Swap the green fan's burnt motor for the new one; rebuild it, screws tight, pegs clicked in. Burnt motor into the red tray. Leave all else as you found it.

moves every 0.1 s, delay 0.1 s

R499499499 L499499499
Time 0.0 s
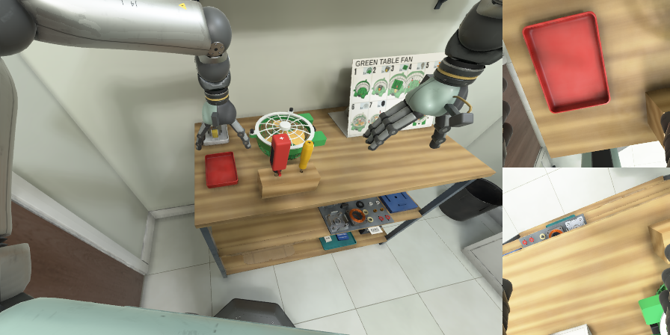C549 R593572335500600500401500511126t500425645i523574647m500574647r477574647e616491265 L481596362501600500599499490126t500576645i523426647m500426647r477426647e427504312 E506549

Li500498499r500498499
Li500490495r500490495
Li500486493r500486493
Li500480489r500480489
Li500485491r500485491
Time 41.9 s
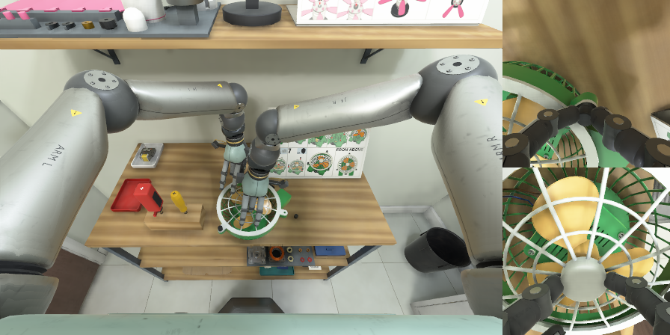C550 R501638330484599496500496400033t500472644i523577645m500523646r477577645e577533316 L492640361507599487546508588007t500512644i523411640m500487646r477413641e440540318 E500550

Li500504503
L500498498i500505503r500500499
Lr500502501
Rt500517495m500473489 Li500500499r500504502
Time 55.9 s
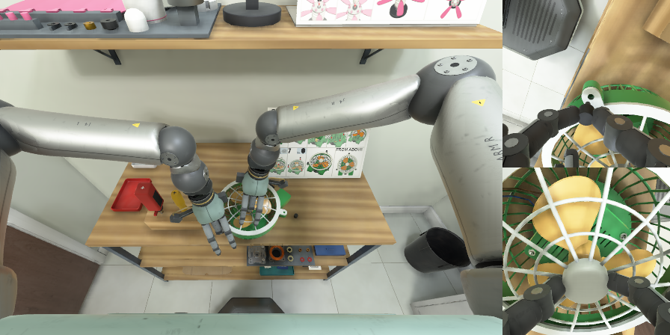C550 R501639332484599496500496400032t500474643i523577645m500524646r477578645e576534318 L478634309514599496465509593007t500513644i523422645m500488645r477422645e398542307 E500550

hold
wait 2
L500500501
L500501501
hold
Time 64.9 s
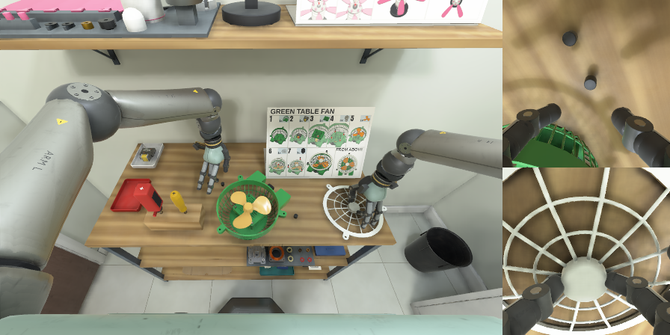C550 R602660337486599491528496404033t500472644i523576645m500523647r477577646e631548283 L472647366507599487548509587043t500531645i523398629m500470647r477397629e430544318 E500550

hold
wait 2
Rt500508498m500488497 L499500499
Rt500499500m500499500
Rm500501500
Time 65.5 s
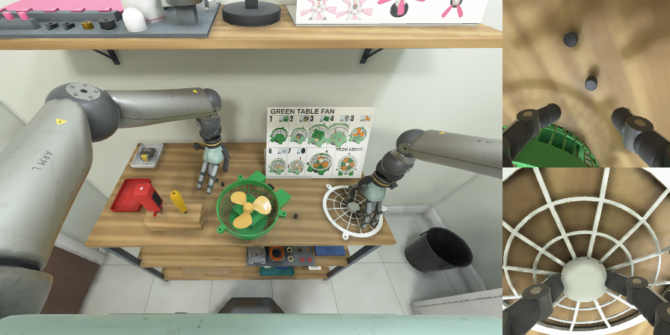C550 R601660337486599492528496404034t500472644i523577645m500523647r477577646e631548283 L472647366507599487548509587043t500531645i523398629m500470647r477397629e429544318 E500550

hold
Rt500499500
Rm500501500
Rt500495500i500502499m500505500r500502499
Rt500492500i500512494m500510499r500513493
Rt500494500i500514493m500507499r500519489
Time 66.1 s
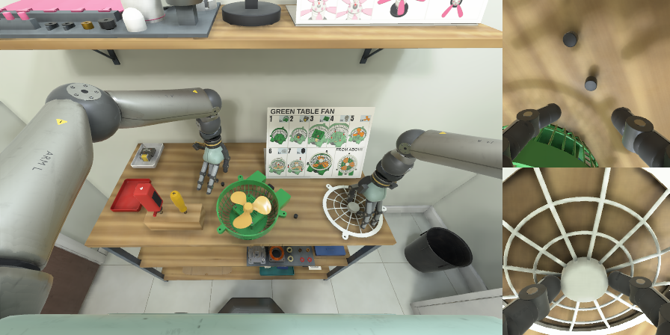C550 R601660337486599492528496404042t500468645i523578645m500528647r477578645e631548283 L472647366507599487548509587043t500531645i523398629m500470647r477397629e429544318 E500550

Rt500497501i500517490m500504500r500518488
Rt500501500i500514490
Ri500511492r500508494
Rm500499500
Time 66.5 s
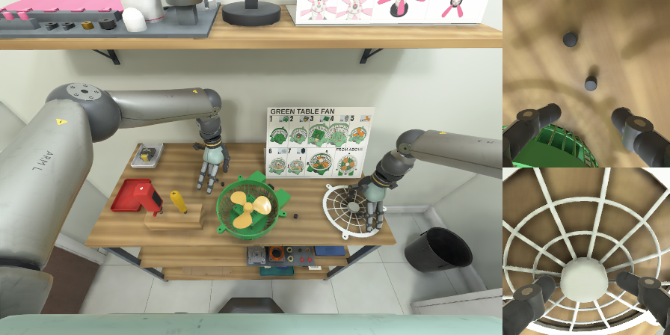C550 R601660337486599492528496404052t500464645i523597634m500534647r477598633e631548283 L472647366507599487548509587043t500531645i523398629m500470647r477397629e429544318 E500550

Rt500501500i500504497r500504497
hold
hold
R499487499 L501489496
R499475499 L505479491501500501500
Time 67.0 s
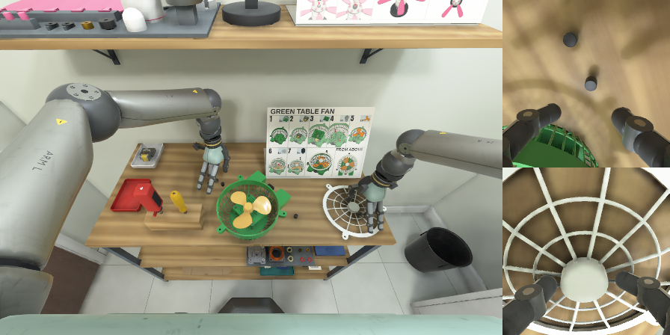C550 R601660337486599492528496404050t500465645i523602630m500533647r477603629e631548283 L472647366507599486548509587043t500531645i523398629m500470647r477397629e429544318 E500550

R499472499 L512476481501501502500
R499477499 L519478471501501502500e498482498
R500487499 L524483466501501503500e502486499
R500495499 L527487463501501504500
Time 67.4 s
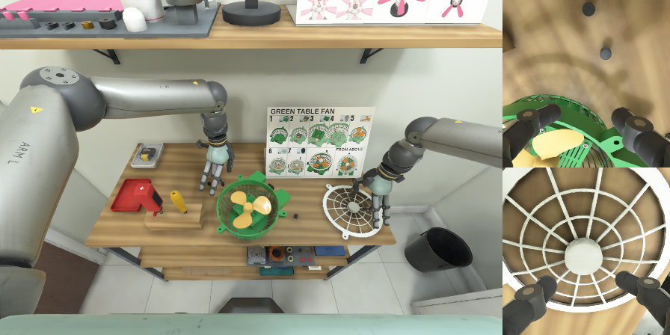C550 R602649337486599492528496404050t500465645i523602630m500533647r477603629e633544280 L480637355503599488549509587043t500531645i523398629m500470647r477397629e427536317 E500550

R499499499 L529491462501501503500
L529494462502502503500e517489501
L526497464502502503500e522488501
L523498466501501503500e520493501
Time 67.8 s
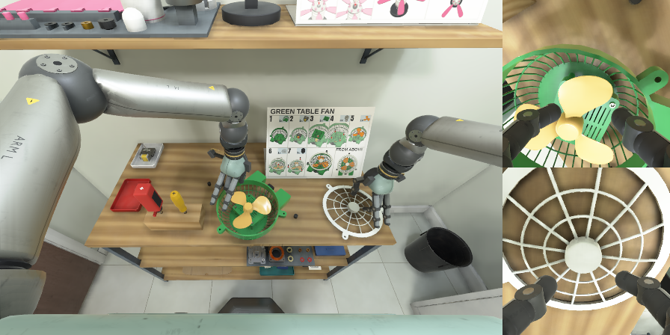C550 R601649337486599492528496404050t500465645i523602630m500533647r477603629e633544280 L492634339497600491550509586043t500531645i523398629m500470647r477397629e433532317 E500550

L518499473
L512498482500500501500
L505499491
hold
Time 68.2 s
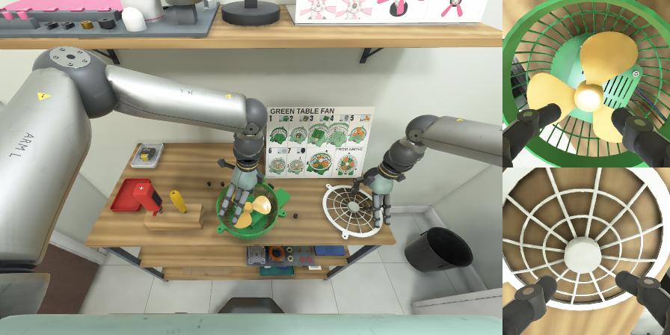C550 R601649337486599492528496404050t500465645i523602630m500533647r477603629e632543281 L498634331495600492550510586043t500531645i523398629m500470647r477397629e437531317 E500550

hold
hold
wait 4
L499510499
L499520498501501500500
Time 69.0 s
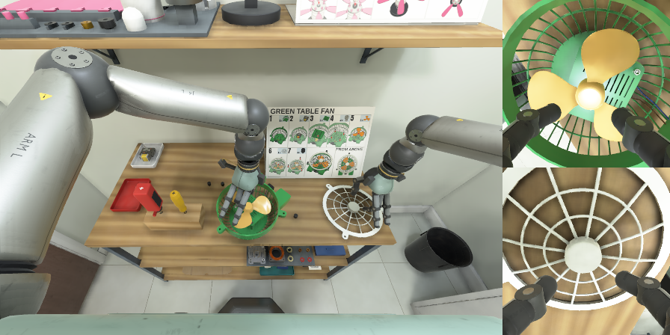C550 R601649337486599492528496404050t500465645i523602630m500533647r477603629e632543281 L498634331495600491550510586043t500531645i523398629m500470647r477397629e437532318 E500550

L499522498
L499518499500500500500
R500498498 L499516499
L499513498
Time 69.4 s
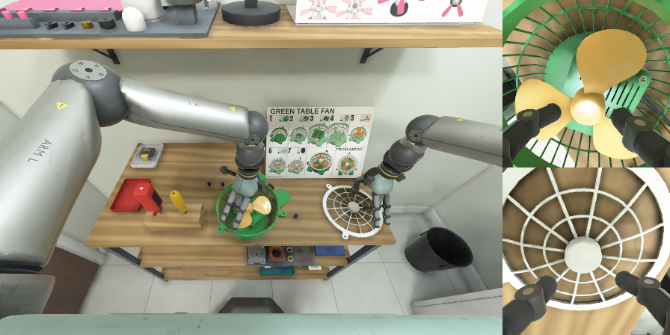C550 R601649337486599492528496404050t500465645i523602630m500533647r477603629e632543280 L498642331495600492551510586043t500531645i523398629m500470647r477397629e438537318 E500550

L499508498
hold
hold
hold
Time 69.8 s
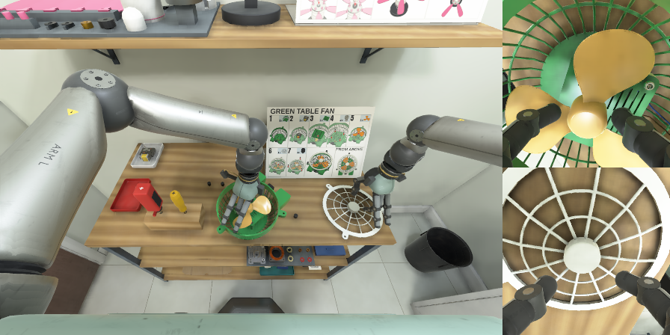C550 R601649337486599492528496404050t500465645i523602630m500533647r477603629e633543280 L498646331495600492550510586043t500531645i523398629m500470647r477397629e439539319 E500550

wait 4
L499499500t500496500m500504500
Lt500495500m500506500
Lt500495500
Lt500494500m500506500
R499499499 Lt500494500m500506500
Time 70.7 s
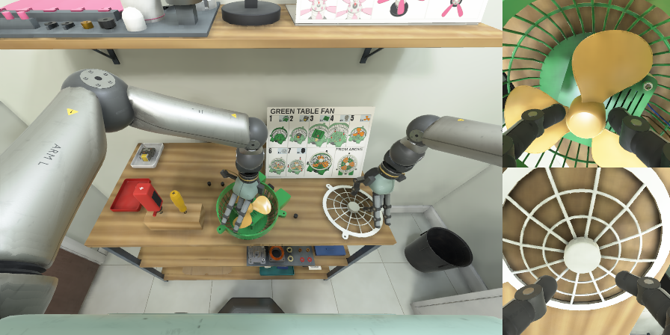C550 R601649337486599492528496404050t500465645i523602630m500533647r477603629e633543280 L498646331495600492550510586035t500528645i523398629m500475647r477397629e439539319 E500550

Lt500495500m500501500
Lt500497499m500506498r500501501
Lt500492497i500503503m500514495r500505504
Lt500488495i500506505m500521492r500506505
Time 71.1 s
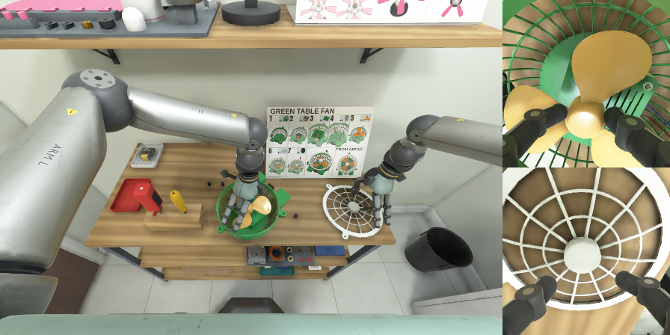C550 R601649337486599492528496404050t500465645i523602630m500533647r477603629e633543280 L498646331495600492550510586031t500524646i523398629m500476647r477398629e439539319 E500550

Lt500487495i500506505m500521492r500506505
Li500506505r500506505
Li500506505r500506505
Li500507505r500507505
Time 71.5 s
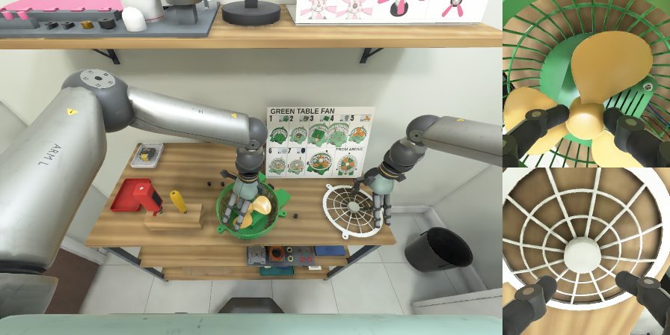C550 R601649337486599492528496404050t500465645i523602630m500533647r477603629e633543280 L498646331495600492550510586028t500523645i523404635m500478646r477404635e439539319 E500550

Lr500507504
hold
L500492498i500504502r500505503
L500480498i500504503r500507504
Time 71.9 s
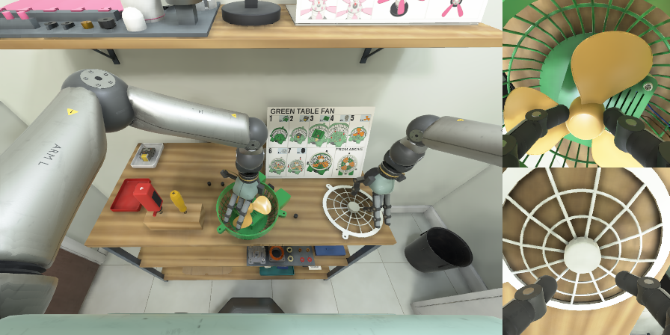C550 R601649337486599492528496404050t500465645i523602630m500533647r477603629e633543280 L498646331495600492550510586028t500523644i523411640m500478646r477413641e439538318 E500550

L497469504i500505503
L494463512
L490469525i500500499
L484484540i500500499r500502500
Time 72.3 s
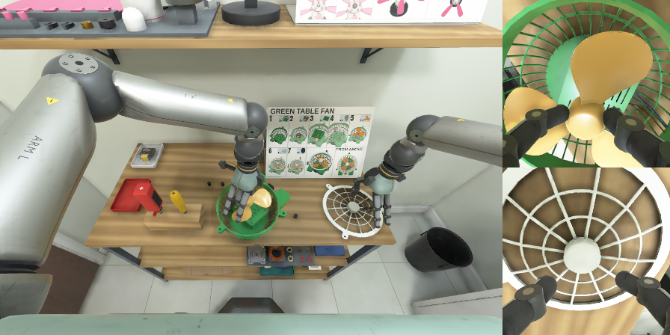C550 R601649337486599492528496404050t500465645i523602630m500533647r477603629e633543280 L497633335495600492551509586028t500523644i523416643m500478646r477419644e437530317 E500550

L481495549i500502501e509497500
L480498551i500505503r500502501e515500501
R499499499 L475498545e510502501
L465499535
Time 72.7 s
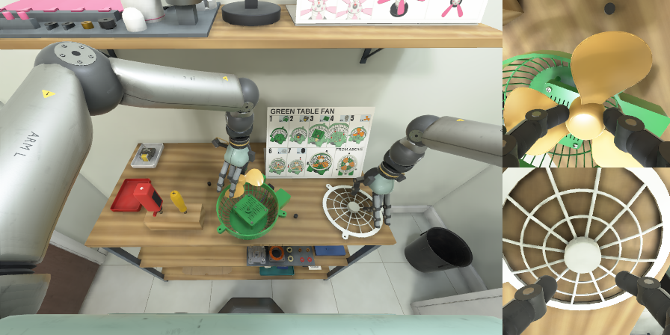C550 R601649337486599492528496404050t500465645i523602630m500533647r477603629e633543280 L490631353495600491551510586028t500523644i523418643m500478646r477421644e439530317 E500550

L454501522
L448504509
L446510502
L447516500
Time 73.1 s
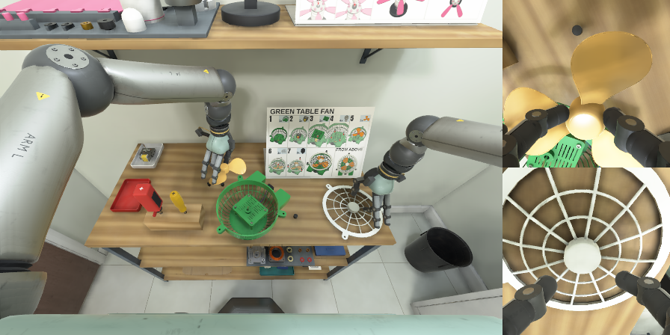C550 R601649337486599492528496404050t500465645i523602630m500533647r477603629e633543280 L470632365495600492551510586028t500523644i523421645m500478646r477422645e428530316 E500550

L449520499
L449522499
L450522500
L450522500e476517494
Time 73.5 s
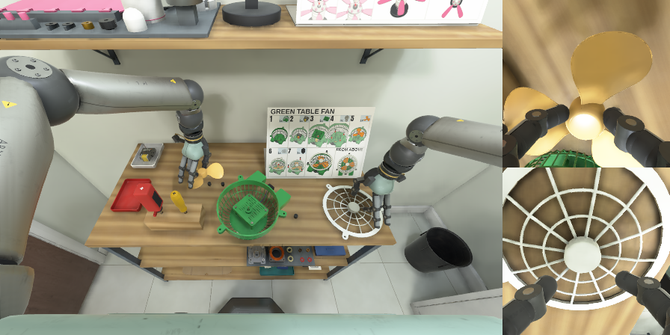C550 R602649337486599492528496404050t500465645i523602630m500533647r477603629e633544280 L448641365495600492551509586028t500523644i523421645m500478646r477422645e415535314 E500550

L451522500e478520494
L452524499e479524494
L464525499e488524496
L482527499
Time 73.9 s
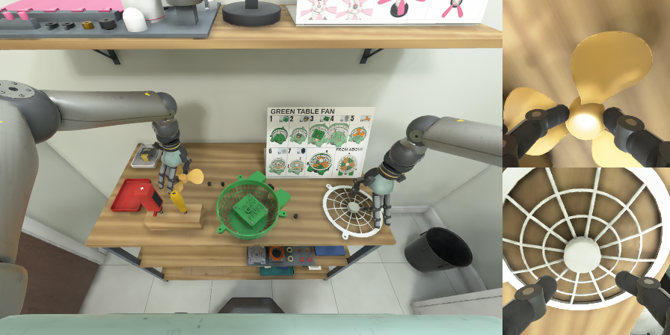C550 R602650337486599492528496404050t500465645i523602630m500533647r477603629e633544280 L429650366495600492551509586028t500523644i523421645m500478646r477422645e407542311 E500550

L496524499
L500517499
L500510499
hold
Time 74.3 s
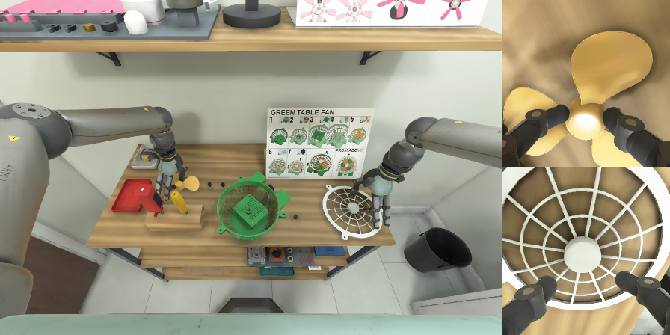C550 R602650337486599492528496404050t500465645i523602630m500533647r477603629e633544280 L425662366495600492551509586028t500523644i523421645m500478646r477422645e407550311 E500550

hold
hold
hold
Lt500494498m500510497
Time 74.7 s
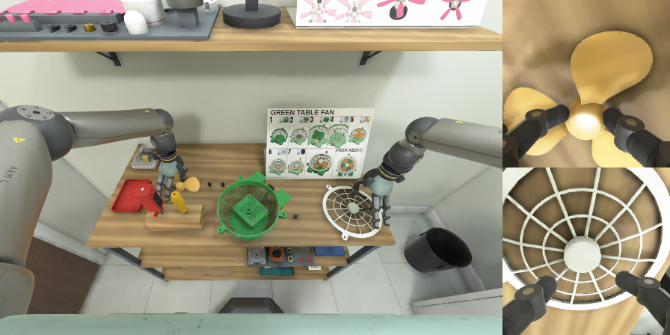C550 R602650337486599492528496404050t500465645i523602630m500533647r477603629e633544280 L425663366495600492550509586028t500523644i523421645m500478646r477422645e407551311 E500550

Lt500499500m500501500
Lt500501500m500499500
hold
Lt500501500m500500499
Lt500501500m500499500
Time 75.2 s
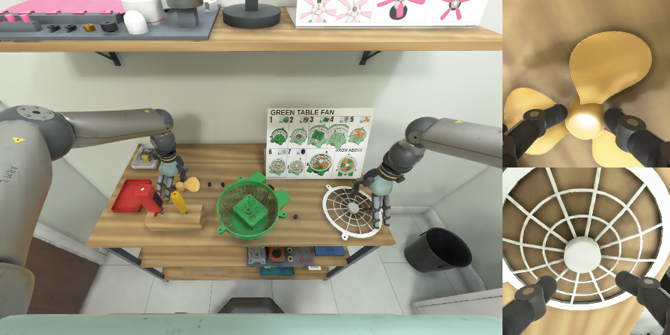C550 R602650337486599492528496404050t500465645i523602630m500533647r477603629e633544280 L425663366495600492550509586031t500525645i523421645m500476647r477422645e407551311 E500550

Lt500505500i500498499m500496500r500498499
Lt500507500i500488493m500494500r500487493
Lt500505500i500483489m500495500r500483490
Lt500503500i500484489r500483489
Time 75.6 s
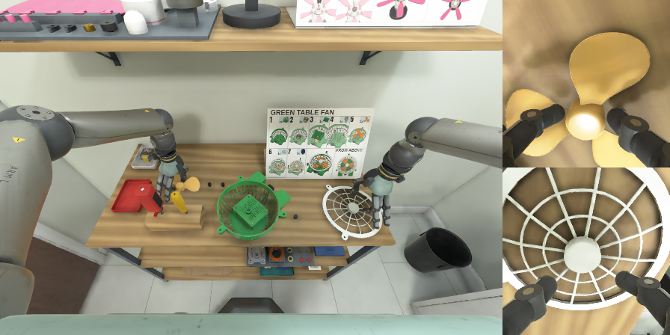C550 R602650337486599492528496404050t500465645i523602630m500533647r477603629e633544280 L425663366495600492550509586038t500528645i523417643m500473646r477418644e407551311 E500550

Li500489491r500489492
Li500492494r500492493
Li500495496r500495495
Lr500496497
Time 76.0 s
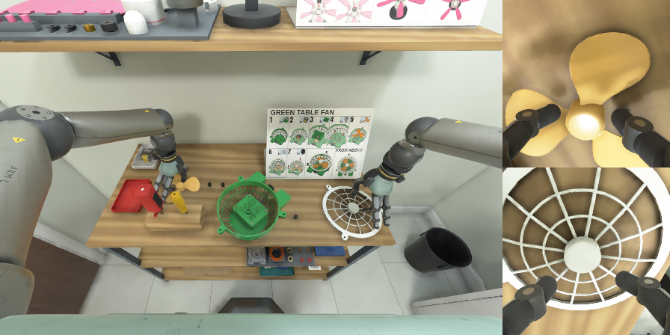C550 R602650337486599492528496404050t500465645i523602630m500533647r477603629e633544280 L425663366495600492550509586043t500531645i523401632m500470646r477401633e407551311 E500550

hold
Li500498498
hold
L500494499
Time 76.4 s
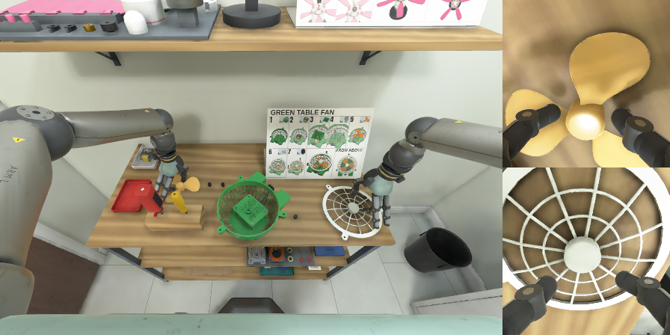C550 R602650337486599492528496404050t500465645i523602630m500533647r477603629e633544280 L425663366495600492550509586044t500531645i523400632m500470646r477397629e407551311 E500550

L500485499
L499479499i500496497
L499479498
L500485498i500498498
